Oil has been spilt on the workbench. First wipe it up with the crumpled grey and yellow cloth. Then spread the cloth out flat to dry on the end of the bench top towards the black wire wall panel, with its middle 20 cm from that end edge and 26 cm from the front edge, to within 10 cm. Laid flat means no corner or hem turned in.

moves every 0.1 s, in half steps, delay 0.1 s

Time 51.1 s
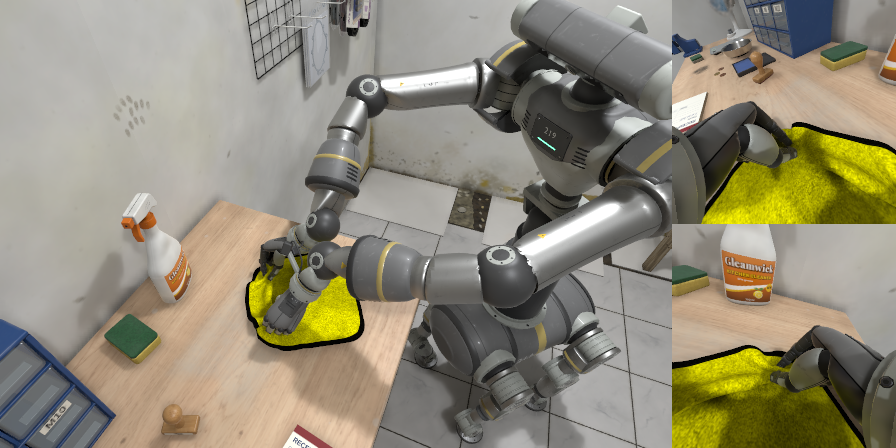C545 R456691398471589465419497559000t515530604i513548605m505537560r492535552l482533548e514612461 L462688365465590526551495586000t513469604i513453605m505463561r491465552l482467549e560625345

R483502505t496494500i499508500m500499501l500500501 L497524491t499505500i499494500r500500502
R481502507t496494500r500500502l500500501 L499524490t500504500i500497500e506508495
R481502507t496490500i499510499l500500501 L497524489t500506500i499496500
R481502507t496490501i499507500 L497522489t501503500i500498500
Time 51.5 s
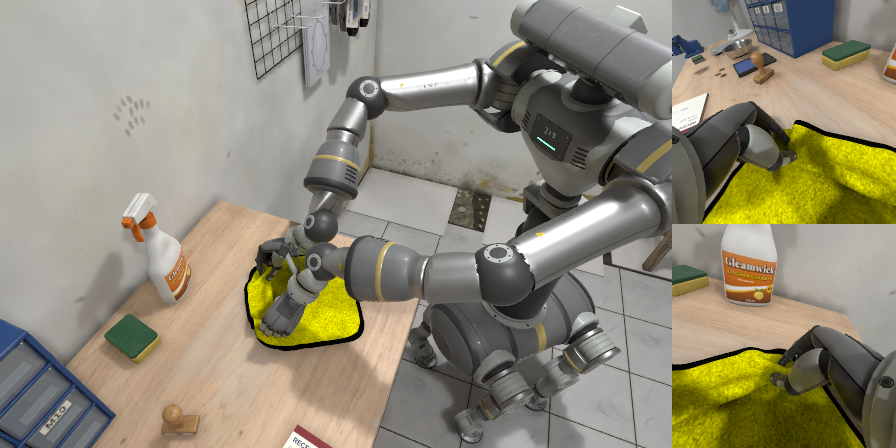C545 R455691398471590467420496559005t514528603i513554605m505537562r492535554l482533549e514612460 L461688364466591525551495586005t512473604i513447605m505463563r491465554l482467550e559625346

R483502508t496487500i500506500r500499501l501500501 L497510489t501506501i500495501r500501501
R484504512t496484501i500504501 L499494490t500508501i500492501
R487506518t497485501 L497470491t500508500
R492506524t497489500 L497448497
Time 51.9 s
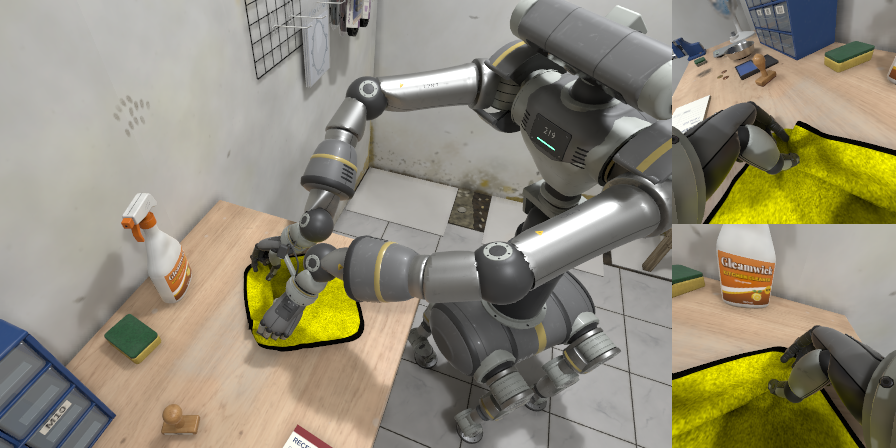C545 R452691400472590467421498561020t513517603i513561605m505537562r492534556l482533550e514612461 L461687362465591523551498586013t513479605i513443605m505463563r491466555l482467550e559624345

R496506534t498498500 L496432498e505460479
R495504541t500510500i501495500m500500499r500500499 L503434500i500499500e505458479
R493488537t501521498i501488498m500500498r500500498l500500498 L519438493e517460465
R496468525t502529495i502480495m500500497r500500497 L539442483e528460448
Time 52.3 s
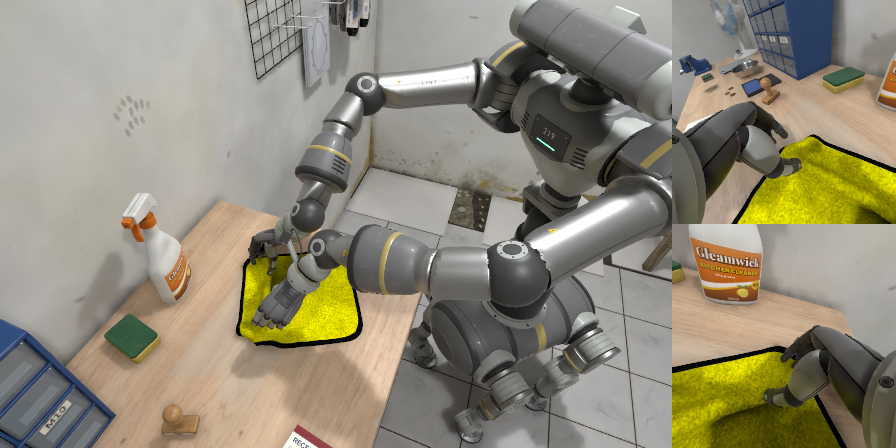C545 R450691406477592467423503563027t512509604i513562605m505537562r492534556l482533550e514612466 L461674362460589521553504585021t513484604i513438606m505463563r491466555l482467550e561617340

R500444511t501520496i501485496 L563444473e544458433
R504432507t500491502i499510502m500500502r500500502l500500501 L577450471t500501500i500499500e554462427
R514428517t499480504i498520504m500500502r500500502 L573456472i500498500e553468436
R523432536t499488503i499512503 L559466478i500499500e545474452
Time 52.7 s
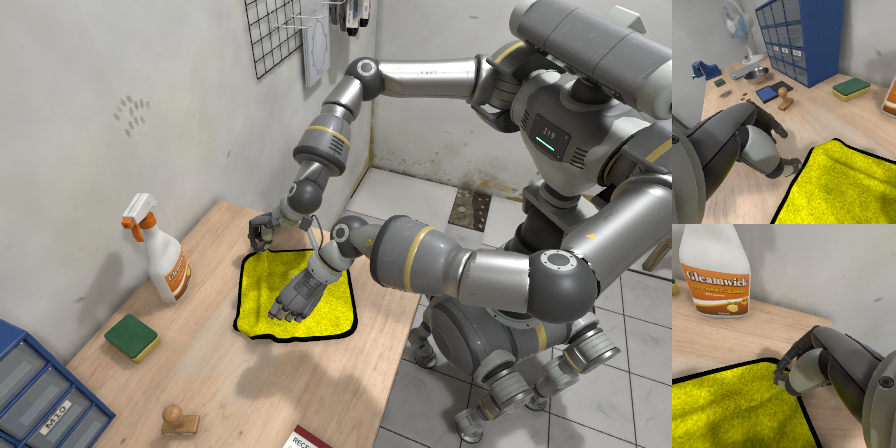C545 R450680410477592467423503563000t514532601i514547602m505536560r492534553l482533548e514604471 L473662357460589521553504585021t513484604i513437606m505463563r491466555l482467550e569608327

R531432553t499494501i499505501m500500501l500500501 L543470484t500503500i500497500
R541432566t500501500i500499500 L534474487t500502500i500499500
R545434571t500496500i500504500 L530474488t500505500i500496500
R543436569t500501500i500499500 L530474488t500501500i500499500
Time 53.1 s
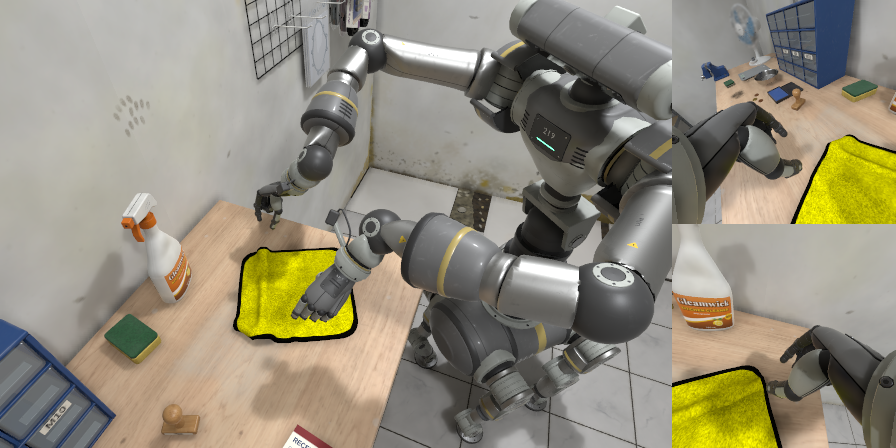C545 R457664420477592467423503563019t513517605i513561606m505536562r492534555l482533550e517594486 L483655353460589521553504585024t512486604i513435606m505463563r491466555l482467550e577603318

R542436570t500497500i500502500e537464583 L530476488t500504500i499496500
R541440566t500495500i500505500e539478579 L529478489t500504500i499496500
R527464540t500491500i500509500e525496553 L519486493i500496500
R508490514 L506496497
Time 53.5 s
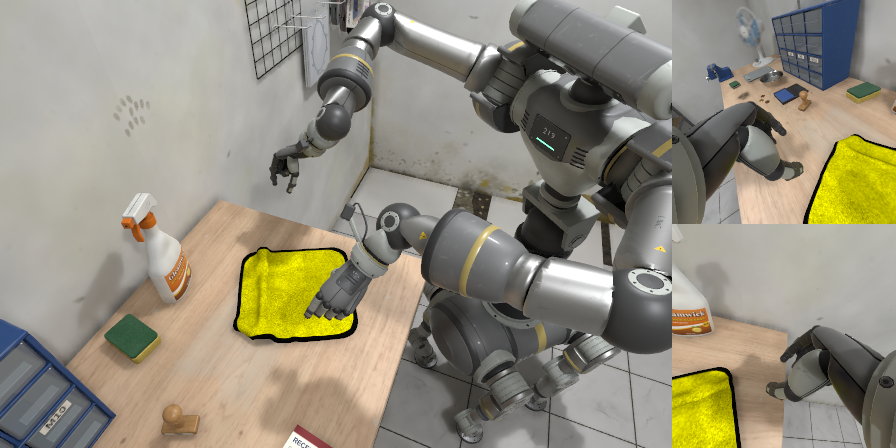C545 R466650435477592467423503563022t513515605i513563606m505536562r492534555l482533550e524587505 L490649350460589521553504585030t512490604i512431606m505463563r491466555l482467550e583600314

hold
R497500497
hold
hold
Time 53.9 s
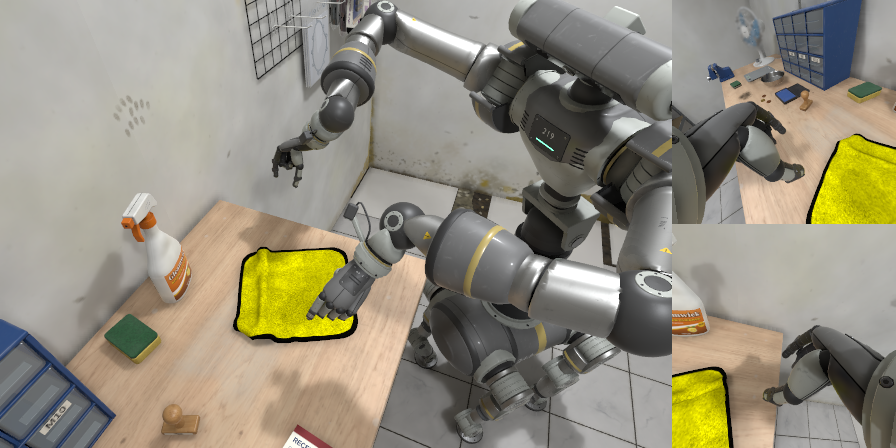C545 R467649437478592468423504563033t513508605i513571606m505536562r492534555l482533550e526588507 L490649350460589521553504585033t512492604i513429606m505463563r491466555l482467550e584600313

L506536527501504499500t501498500i500502500
L514572556501508499500t500493500i500504500e480528514
L518584568500510497500t501481498i501517498m500500498r500500498l500500498
L518578568500510497500t500497500i500501500m500501500r501500500l501500500
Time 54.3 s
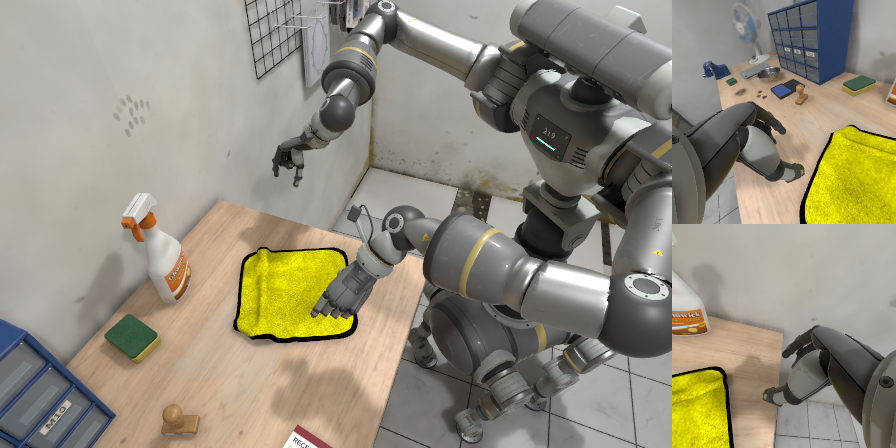C545 R468649437478592468423504563033t513508605i513571606m505536562r492534555l482533550e525588507 L492656356461589523555503583030t513490604i513431606m505463563r491466555l482467550e582603314

L519582567502510496500t500501500i500501500
L518582563502510496500t500502500i499500500m500500501r500500501l500500501e472542526
L514576553503508497500t500499500i500503499e477538525
L512568541501506499500t500499500i500502500e481538521
